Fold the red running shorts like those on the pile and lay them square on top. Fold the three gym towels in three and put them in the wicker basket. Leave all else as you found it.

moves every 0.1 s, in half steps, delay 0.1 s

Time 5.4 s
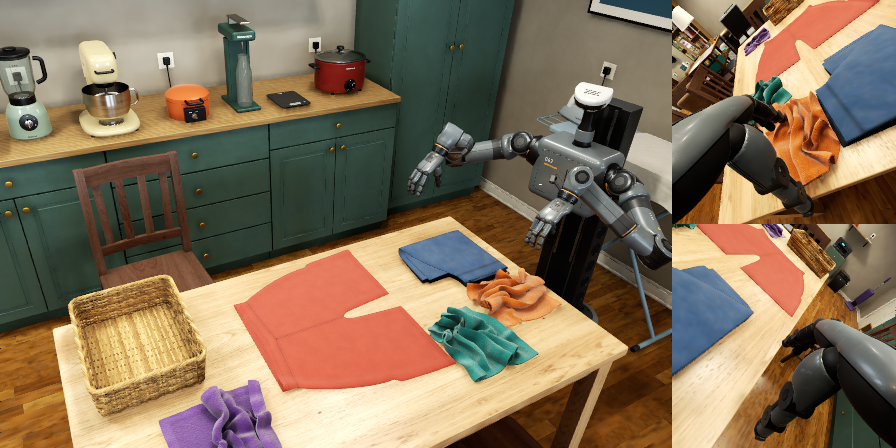C531 R600741726500600500419500441096t517487622i529606624m506607625r482607621e643745811 L681738640501600501581499559096t517513622i529394623m506393625r482393621e770742625

hold
R500496500 L500496500
R500486500e500486500 L500486500e500486500
R500472500e500472500 L500472500e502472500
R500460500e500460500 L500460500e500460500
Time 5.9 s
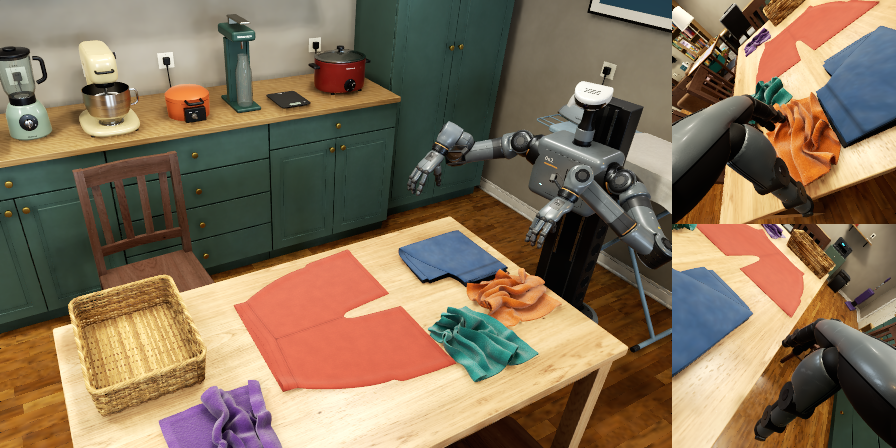C531 R600739726500600500419500441096t517487622i529606624m506607625r482607621e643744811 L680736640501600501581499559096t517513622i529394623m506393625r482393621e769740625

R502450500e498456498 L502450500e496456500
R500448500e498452498 L500448500e496452500
R500450500e498454500 L500450500e498452500
R500456500e500456500 L500456500e500456500
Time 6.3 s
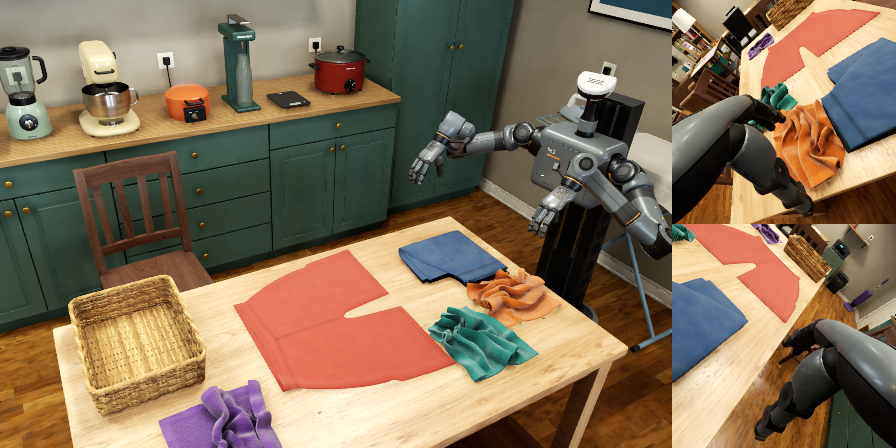C531 R600729726500600500419500441096t517487622i529606624m506607625r482607621e642735811 L680726640501600501581499559096t517513622i529394623m506393625r482393621e769731625

R500458500e500458500 L500458500e502458500
R500456500e500458500 L500456500e500458500
R500458500e500458500 L500458500e500458500
R500458500e500458500 L500458500e500458500
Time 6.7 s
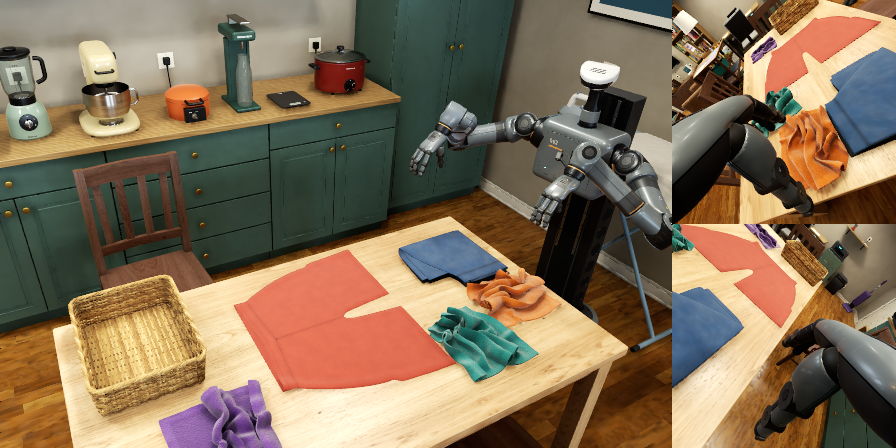C531 R600720726500600500419500441096t517487622i529606624m506607625r482607621e642725811 L680717640501600501581499559096t517513622i529394623m506393625r482393621e769722625

R500460500e500458502 L502460500e502458500
R500458500e500458502 L502458500e500460500
R502462500e502462500 L500462500e500460500
R502466500e504464502 L500466500e504462500
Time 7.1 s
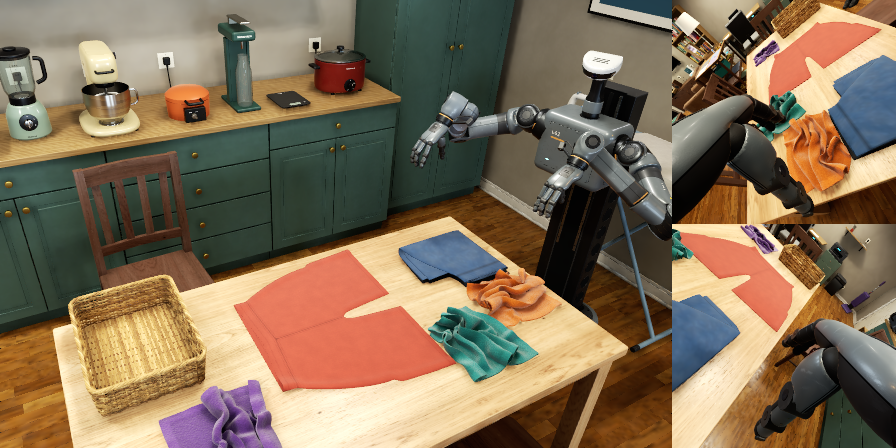C531 R600710726500600500419500441096t517487622i529606624m506607625r482607621e642716811 L681707640501600501581499559096t517513622i529394623m506393625r482393621e769713625

R500476500e506470505 L500476500e508470503
hold
hold
hold
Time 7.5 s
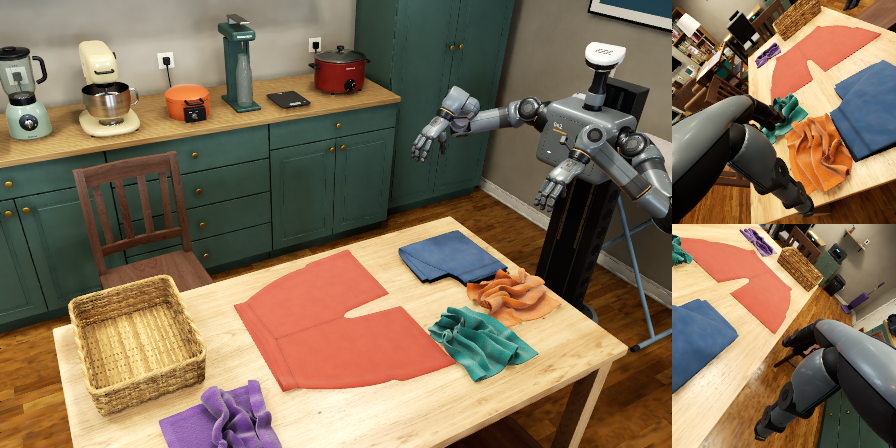C531 R600706726500600500419500441096t517487622i529606624m506607625r482607621e643710811 L681704640501600501581499559096t517513622i529394623m506393625r482393621e770706625

hold
hold
hold
B500500496
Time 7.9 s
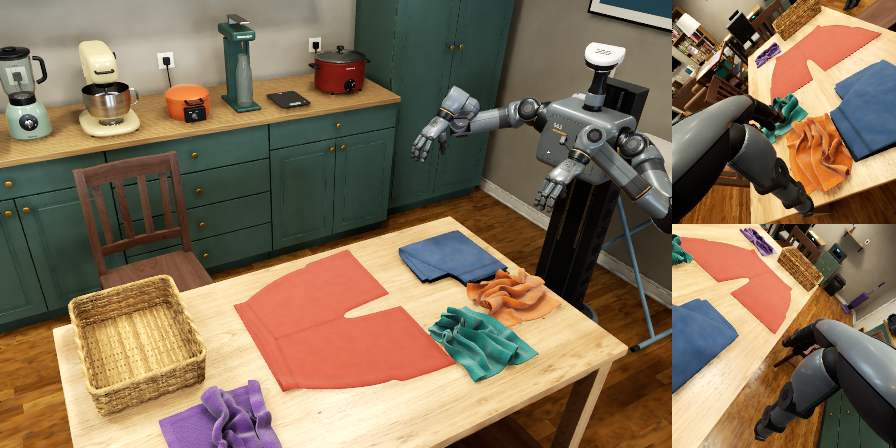C531 R600706726500600500419500441096t517487622i529606623m506607625r482607621e643711811 L681703640501600501581499559096t517513622i529394623m506393625r482393621e770707625

B500500488
B500500479
R500500504 B500500470
L498498504 B500500462
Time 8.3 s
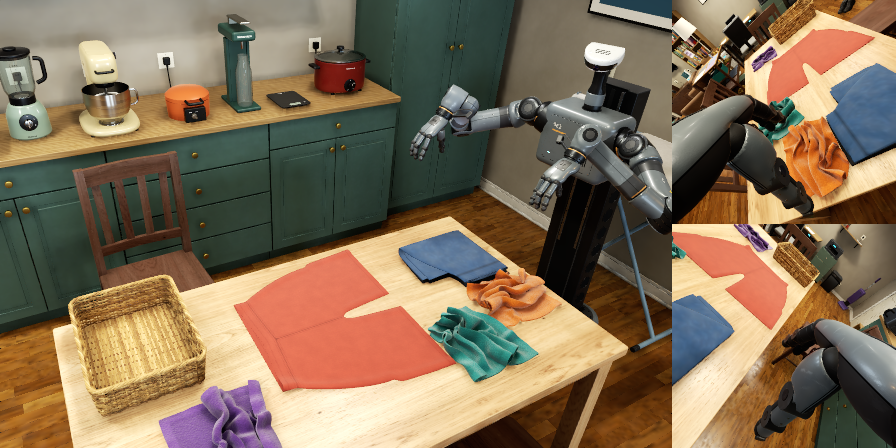C531 R599706732500600500417500444096t517487622i529606623m506607625r482607621e645710814 L676704643501600501583499555096t517513622i529394623m506393625r482393621e766707625

B500500454
R500498502 B500500448
B500500442
R500500502 L500500502 B500500436
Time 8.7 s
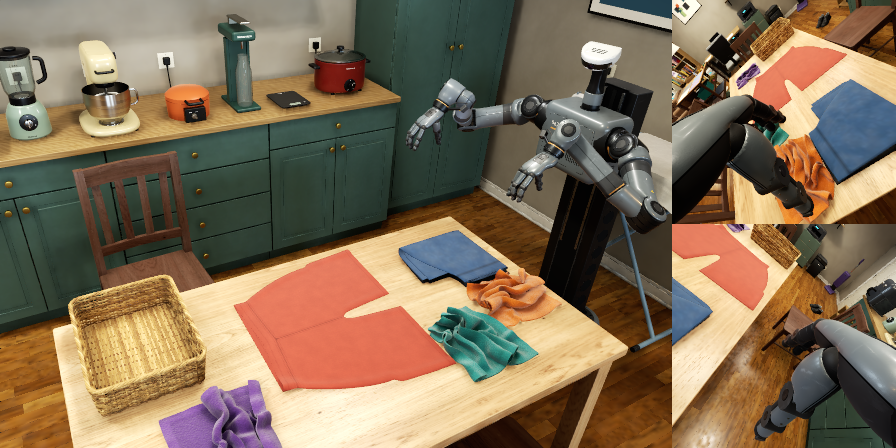C531 R598706755500600500410500456096t517487622i529606623m506607625r482607621e654710828 L662703655501600501590499543096t517513622i529394623m506393625r482393621e749707624

B500500431
B500500426
B500500422
R502498502 B500500419
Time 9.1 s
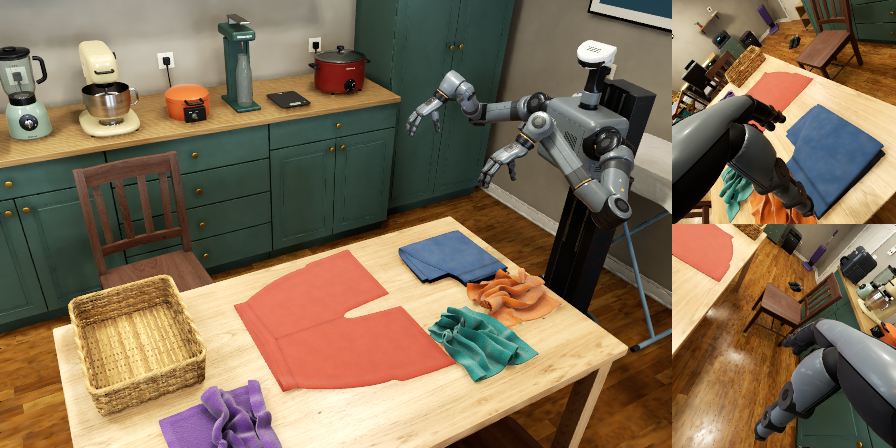C531 R602706787500600500403500476096t517487622i529606623m506607625r482607621e672711847 L644703676501600501597499523096t517513622i529394623m506393625r482393621e724707628

B500500417
B500500415
B500500415
B500500415
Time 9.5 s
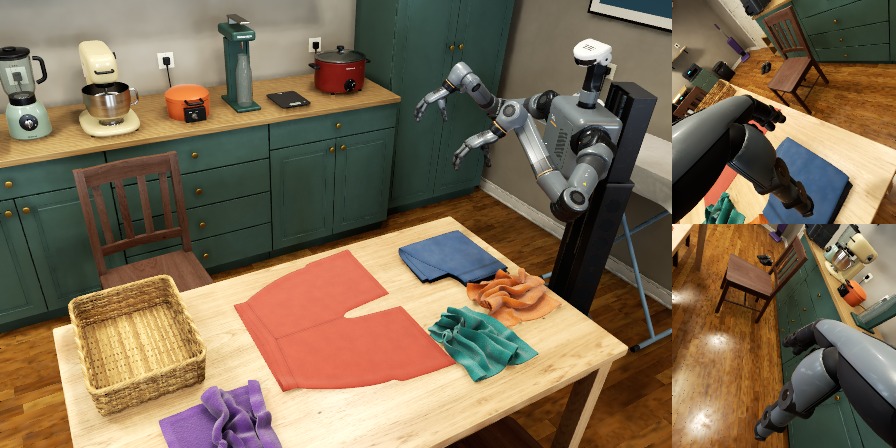C531 R616706823500600500400500500096t517487622i529606623m506607625r482607621e697711864 L629703706501600500600499499096t517513622i529394623m506393625r482393621e695707638

B500500417
B500500419
B500500422
B500500426
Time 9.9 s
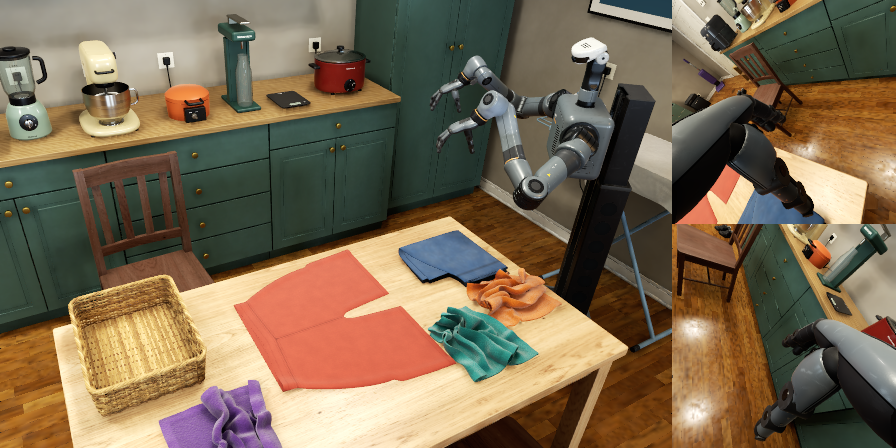C531 R637706855500600500403500525096t517487622i529606623m506607625r482607621e727711874 L622703737501600500597499475096t517513622i529394623m506393625r482393621e669707656

B500500431
R500500498 B500500437
B500500443
R498500498 B500500449
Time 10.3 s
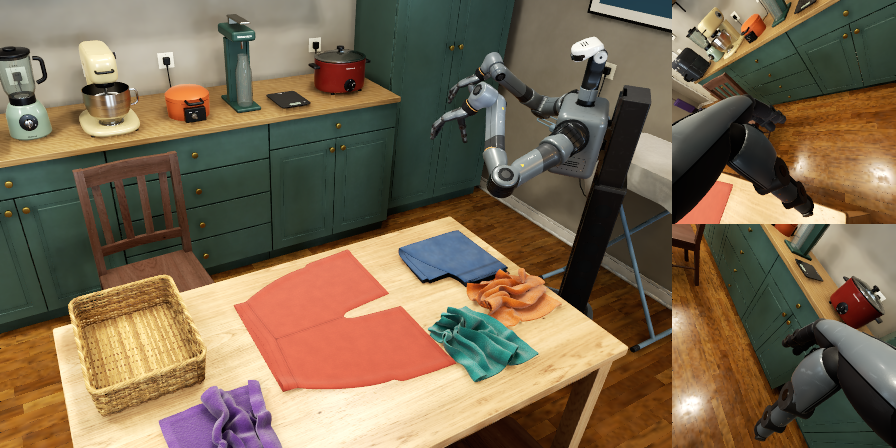C531 R660706876500600500410500544096t517487622i529606623m506607625r482607621e753711877 L622703764501600500590499456096t517513622i529394623m506393625r482393621e651707676

B500500457
B500500464
B500500472
R498498498 L498500498 B500500480
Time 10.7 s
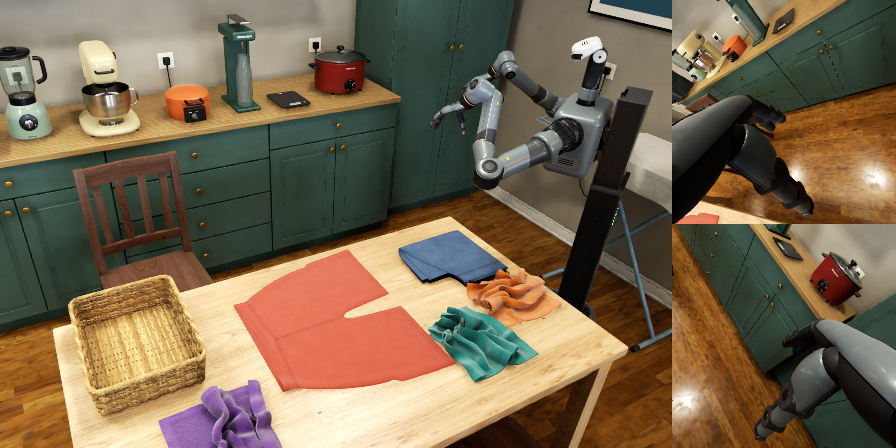C531 R676706886500600500416500554096t517487622i529606623m506607625r482607621e770711876 L624703780501600500584499445096t517513622i529394623m506393625r482393621e642707690

B500500489
R498500498 L498500496 B502500497
R498500498 B508500501
B517500501
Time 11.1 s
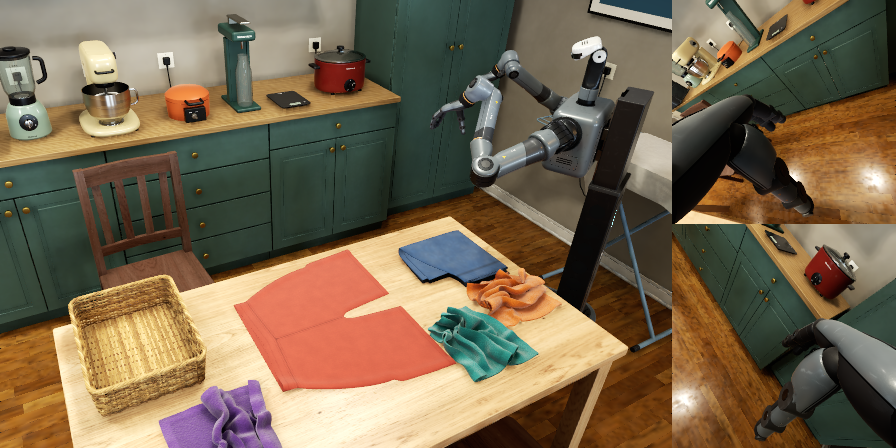C531 R680706888500600500418500557096t517487622i529606623m506607625r482607621e774711875 L625703784501600500582499443096t517513622i529394623m506393625r482393621e640707695

B528500501
B539500501
B548500501
B554500501
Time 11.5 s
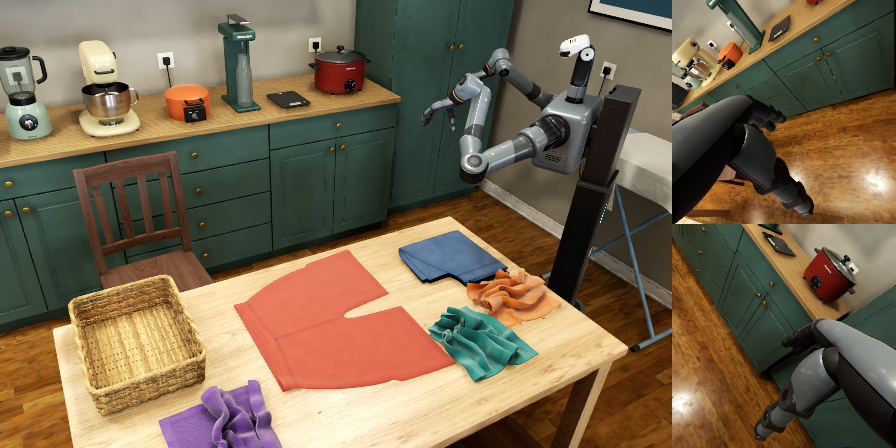C531 R669706896500600500418499557096t517487622i529606623m506607625r482607621e765711881 L614703791501600500582499443096t517513622i529394623m506393625r482393621e631707701

B560500500
B565500500
B568500500
B568500501
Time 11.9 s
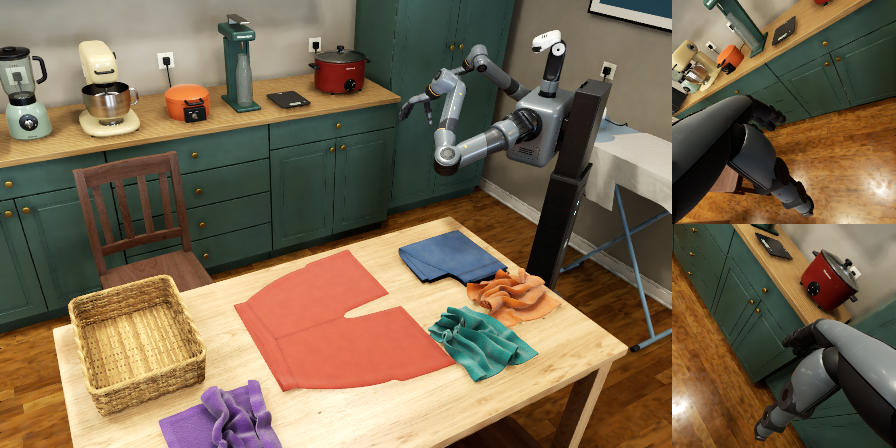C531 R647706911500600500418500557096t517487622i529606623m506607625r482607621e744710896 L592703806501600500582499443096t517513622i529394623m506393625r482393621e610707715

B567500501
B565500501
B561500501
B555500500
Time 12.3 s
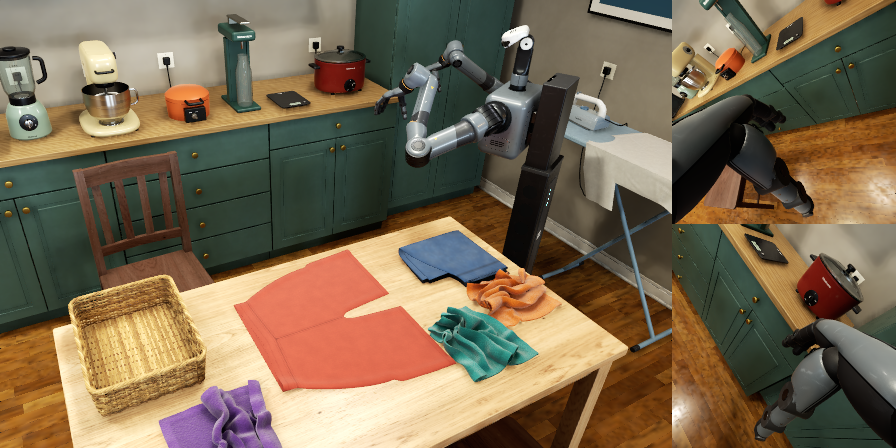C531 R623706927500600500417500556096t517487622i529606623m506607625r482607621e720710913 L568704822501600500582499443096t517513622i529394623m506393625r482393621e587707731

B548500500
B539500500
B530500501
B520500500
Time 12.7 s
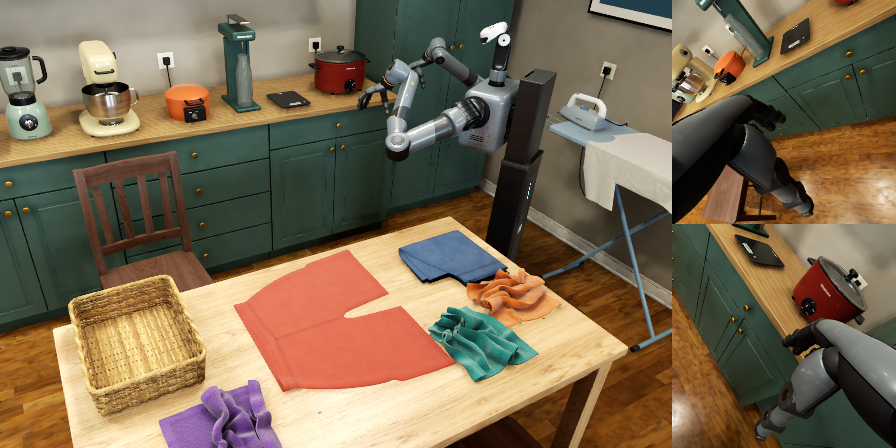C531 R606707938500600500417500556096t517487622i529606623m506607625r482607621e703710925 L552704833501600499582499443096t517513622i529394623m506393625r482393621e569707743

B509500500
B504500503
B506500510
B512500520
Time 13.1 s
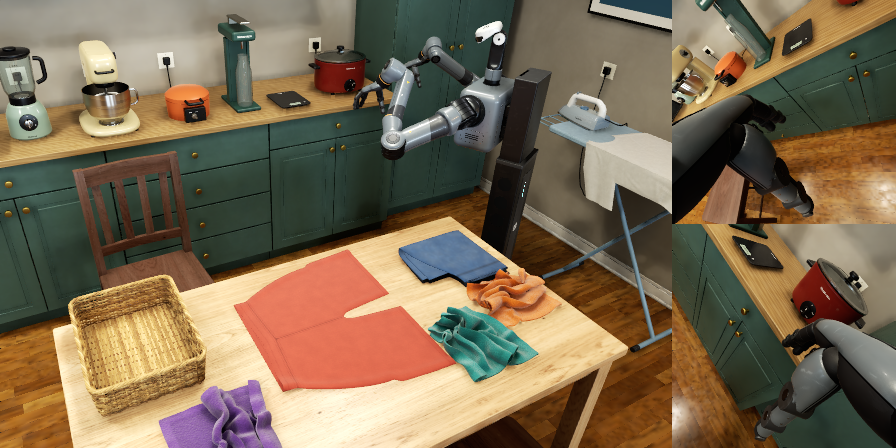C531 R603706940500600500417500556096t517487622i529606623m506607625r482607621e698710928 L549703835501600500583499444096t517513622i529394623m506393625r482393621e565707746

B518501530
R490504501 L492504501 B525501539
B530501546
B534502552
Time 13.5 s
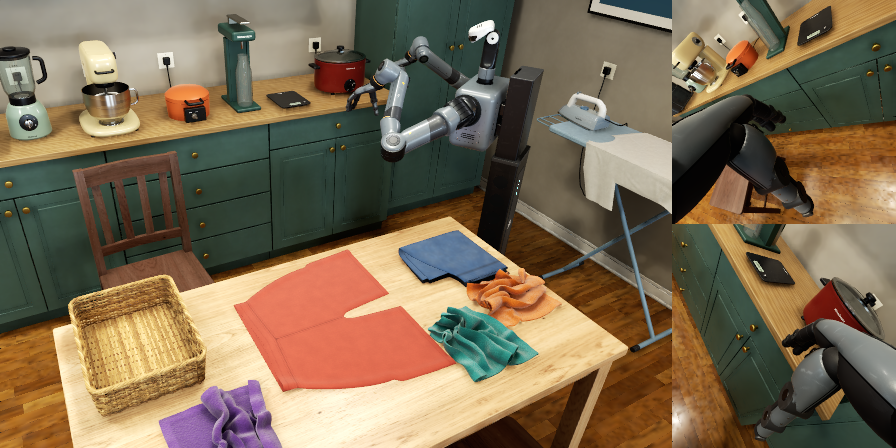C531 R586706938500600500413500549096t517487622i529606623m506607625r482607621e681711933 L541703828501600500587499450096t517513622i529394623m506393625r482393621e564707741

L500500498 B538502559
B542503565
B546503569
R496500498 L496502498 B549503574
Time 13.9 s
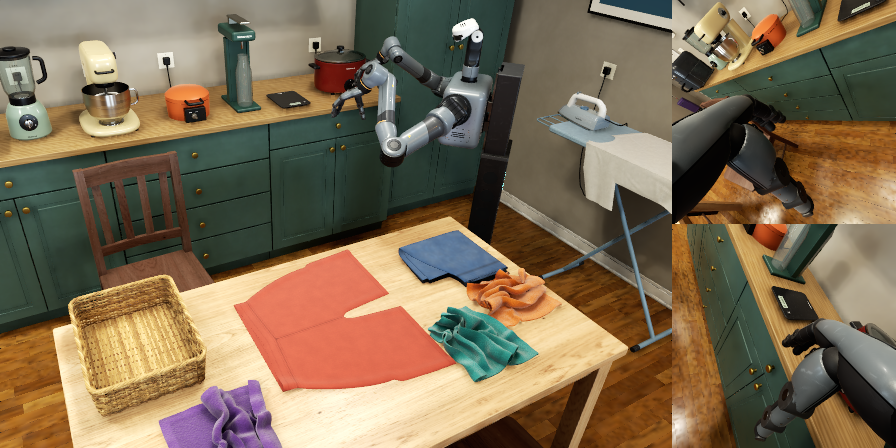C531 R545706926500600500405500531096t517487622i529606623m506607625r482607621e645710940 L523703809501600500595499469096t517513622i529394623m506393625r482393621e562707730

B551504577
R498500498 B552504581
B553504582
B554504581
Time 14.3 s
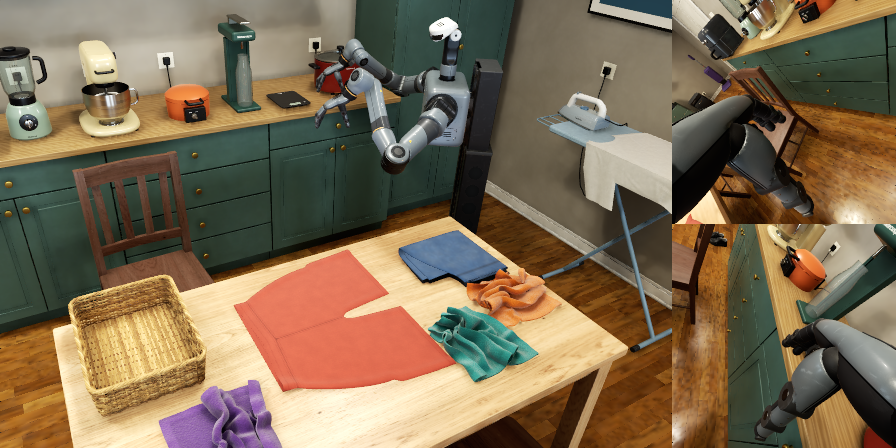C531 R500706901500600500400500508096t517487622i529606623m506607625r482607621e595710938 L506703783501600500600499492096t517513622i529394623m506393625r482393621e564707715

B554504582
B553504581
B552504578
B550504576
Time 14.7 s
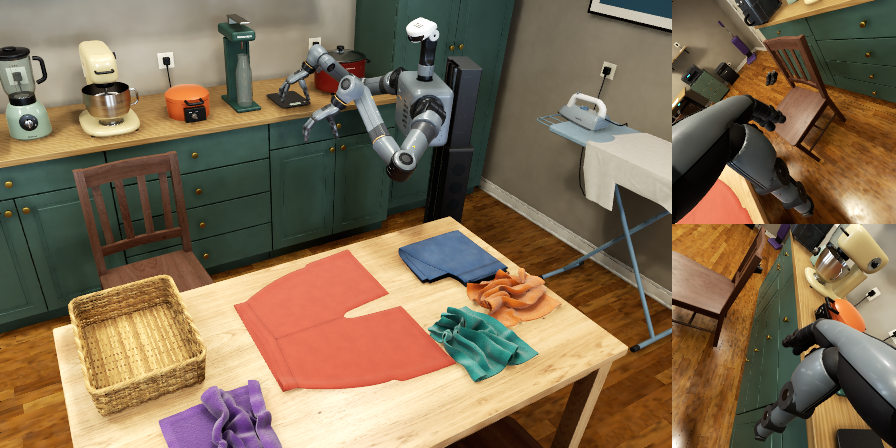C531 R461706866500600500401500483096t517487622i529606623m506607625r482607621e544710925 L495704752501600500599499516096t517513622i529394623m506393625r482393621e568707701

B547504571
B543503565
B539503558
R504498502 B535503552
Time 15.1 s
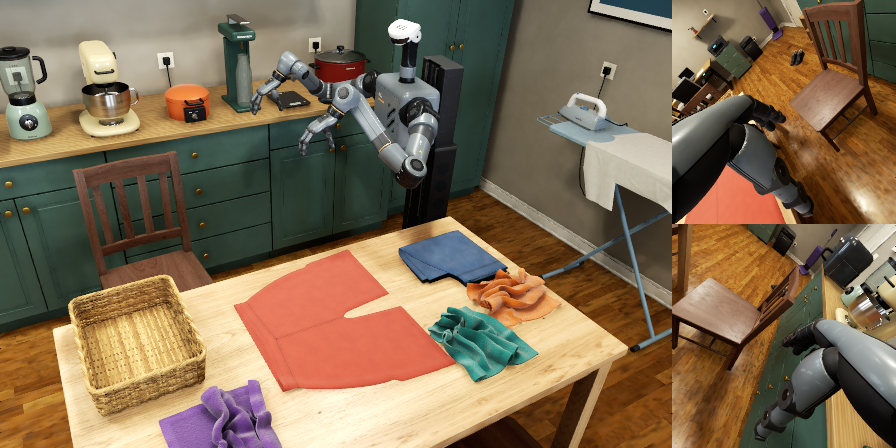C531 R436706828500600500407500463096t517487622i529606623m506607625r482607621e502710902 L493704724501600501593499537096t517513622i529394623m506393625r482393621e575707689

B531502546
R502498502 L502498502 B526502537
B520502529
B514501521
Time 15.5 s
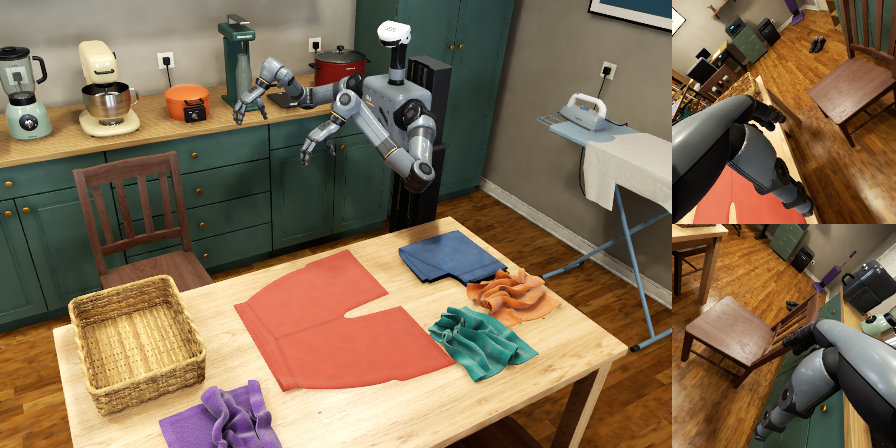C531 R424706801500600500413500451096t517487622i529606623m506607625r482607621e478710883 L494704706501600501587499549096t517513622i529394623m506393625r482393621e581707682

R504498504 B508501512
R503498506 L502498504 B505501506
B510501503
B524501502
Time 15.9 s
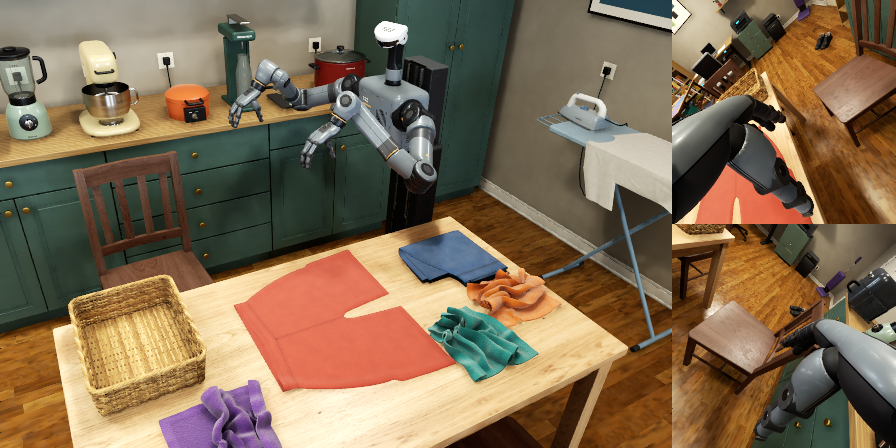C531 R421706796500600500414500448096t517487622i529606623m506607625r482607621e472710877 L494703703501600501586499551096t517513622i529394623m506393625r482393621e582707680

B540501501
B551501497
B555500495
B552500494
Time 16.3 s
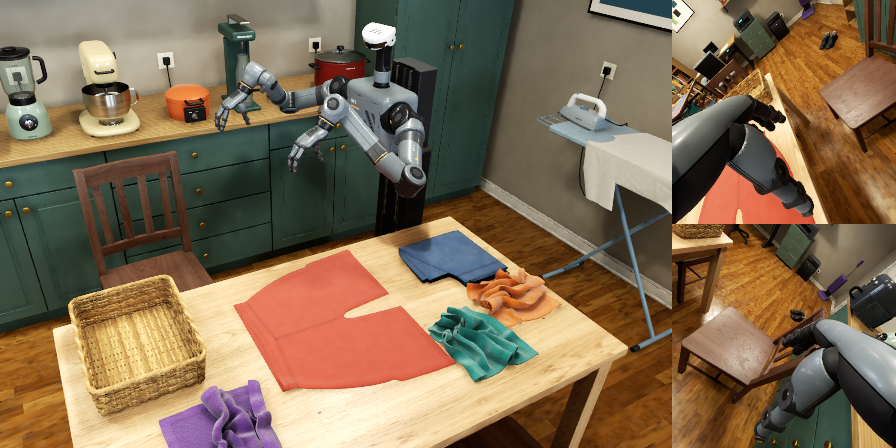C531 R406706784500600500415500447096t517487622i529606623m506607625r482607621e458710867 L481704692501600501585499553096t517513622i529394623m506393625r482393621e571707672

B544500494
B531500495
B515500495
hold
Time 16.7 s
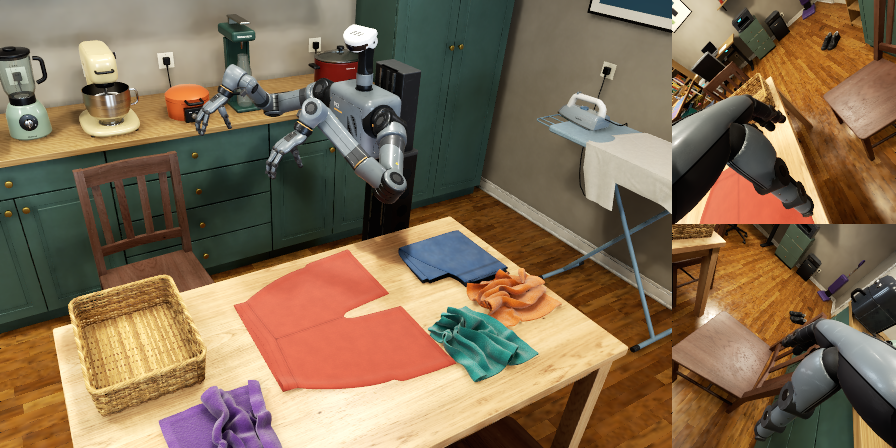C531 R391707775500600500415500447096t517487622i529606623m506607625r482607621e442710857 L465704683501600501585498552096t517513622i529394623m506393625r482393621e555707662

hold
hold
hold
hold
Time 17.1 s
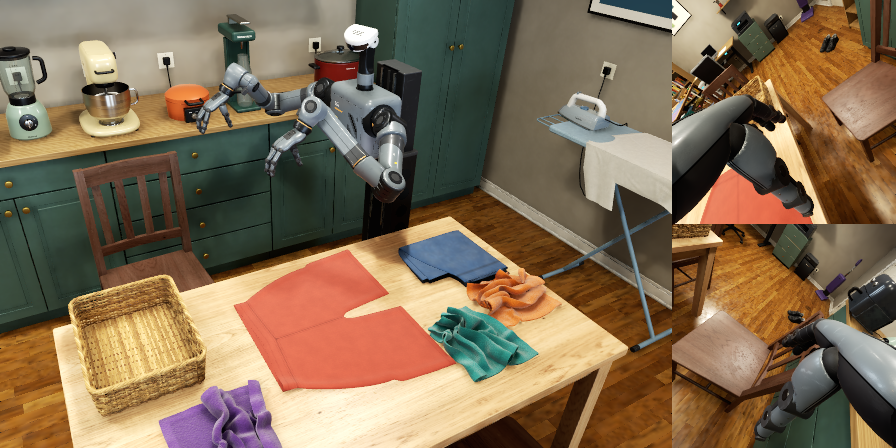C531 R392706778500600500415499448096t517487622i529606623m506607625r482607621e442710858 L465703685501600501586499552096t517513622i529394623m506393625r482393621e552707662

hold
hold
hold
hold
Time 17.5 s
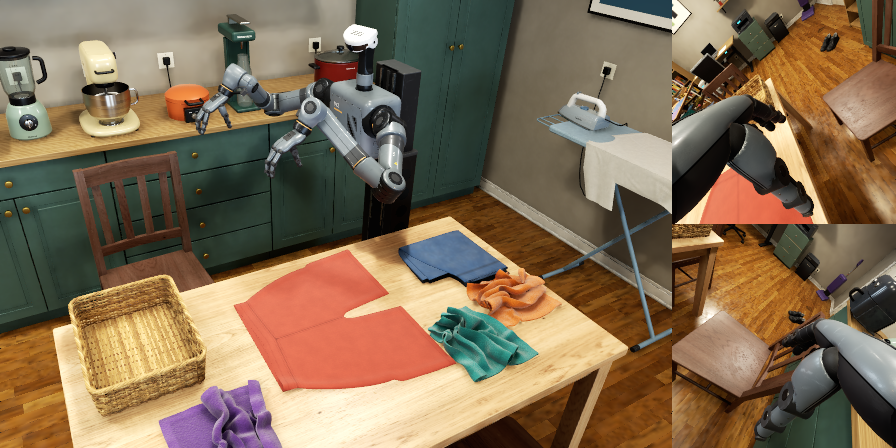C531 R392706777500600500415500448096t517487622i529606623m506607625r482607621e442710858 L466703684501600501585499552096t517513622i529394623m506393625r482393621e553707662

hold
B507500500
B522500500
B537500498
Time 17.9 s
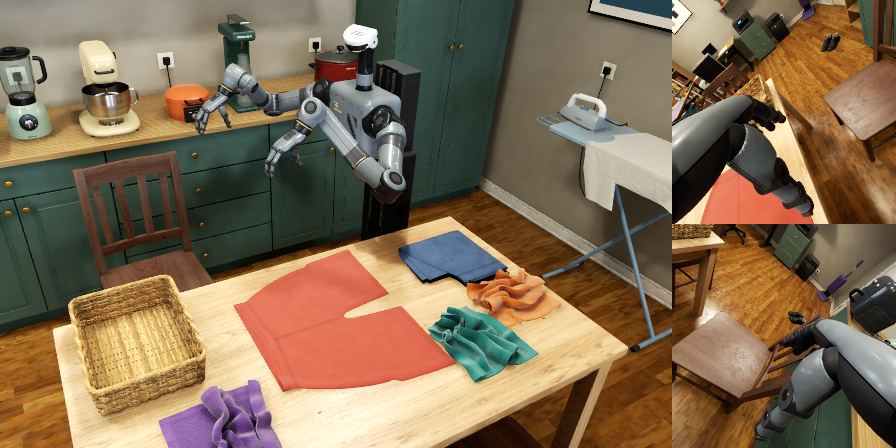C531 R391706775499600500415499447096t517487622i529606623m506607625r482607621e441710857 L465703683500600501585499552096t517513622i529394623m506393625r482393621e553707662

B546500495
B546499494
B537499495
B520499497
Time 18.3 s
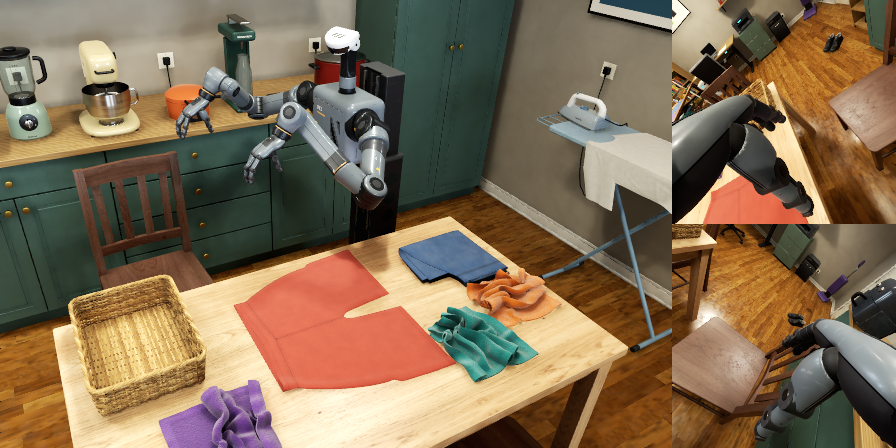C531 R373707765500600500415500447096t517487622i529606623m506607625r482607621e426710848 L447704672501600501585498552096t517513622i529394623m506393625r482393621e538707652

B507499502
B503499509
B506500519
B512500529
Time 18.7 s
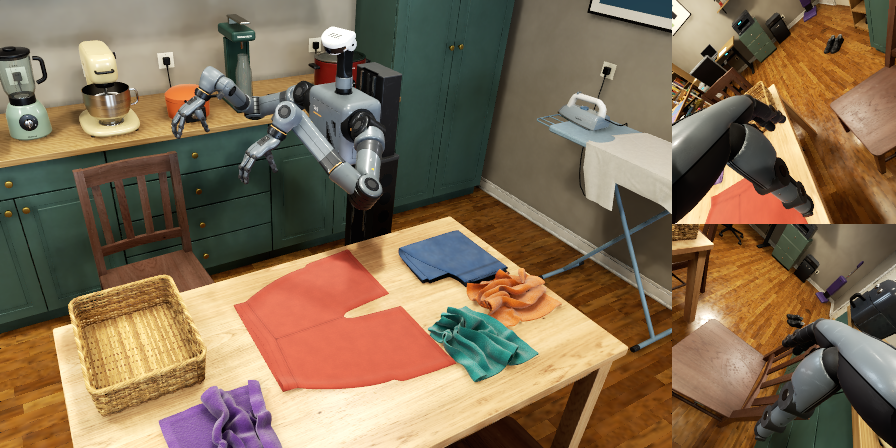C531 R372706763499600500415499447096t517487622i529606623m506607625r482607621e421710845 L446703671500600500585499553096t517513622i529394623m506393625r482393621e532707649

R493506491 L493506491 B517500536
B521500542
R502498498 B523500548
B526501555
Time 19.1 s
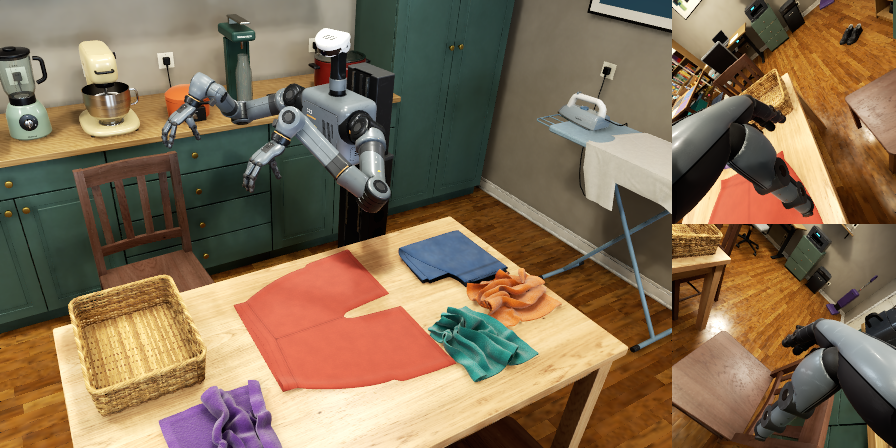C531 R367706741500600500422500438096t517487622i529606623m506607625r482607621e409711830 L451704658501600501579499562096t517513622i529394623m506393625r482393621e540707647

R500500498 L502500498 B530501562
L500502496 B533502567
R499502494 B535502571
B537502576
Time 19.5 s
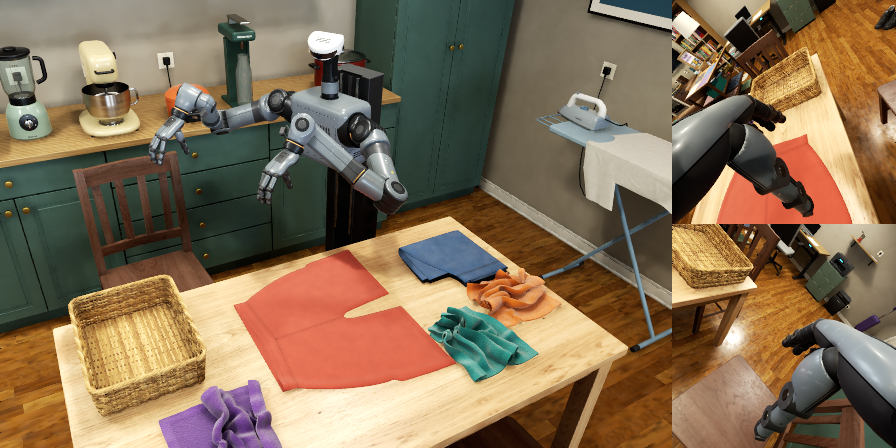C531 R366706704500600500435500424096t517487622i529606623m506607625r482607621e391710801 L464703638501600501566499575096t517513622i529394623m506393625r482393621e552707644

B539503579
B540503582
L502500498 B540503583
R502500498 B541503583
